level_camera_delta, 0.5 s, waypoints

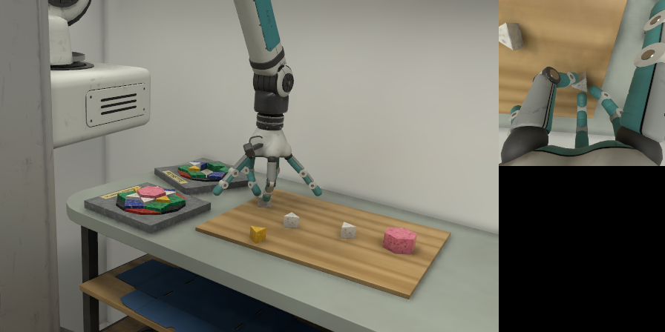R 59 373 1108, 0 100 0, -17 0 99, 27, tips 0 -22 146, 113 -37 129, 12 17 147, -12 17 146, -113 -37 129. Base. Camera 416, 2 27 96, 100 -7 0

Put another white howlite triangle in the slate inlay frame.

R500505501500500500475t500507501i500500500m495492500r505493500l500500500 B500500500
